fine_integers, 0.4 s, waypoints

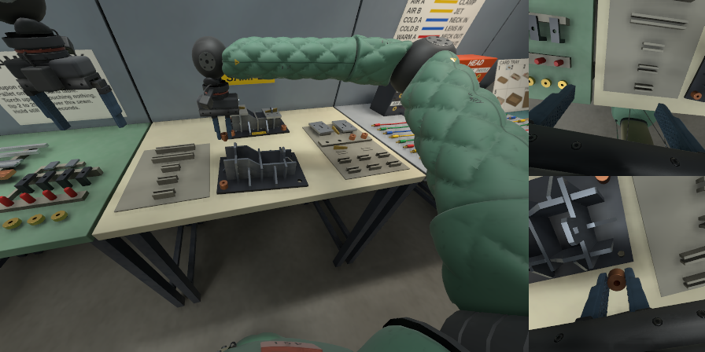R 672 38 105, -1 -1 -100, 4 100 -1, 23. L 571 313 213, 0 0 -100, -4 -100 0, 110. Camera 143 -10 389, 73 -12 -67, -16 -99 0
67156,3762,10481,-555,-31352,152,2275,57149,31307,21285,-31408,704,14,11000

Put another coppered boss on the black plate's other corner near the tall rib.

66977,4697,3635,-546,-31368,87,0,57182,31192,21310,-31400,700,16,11000
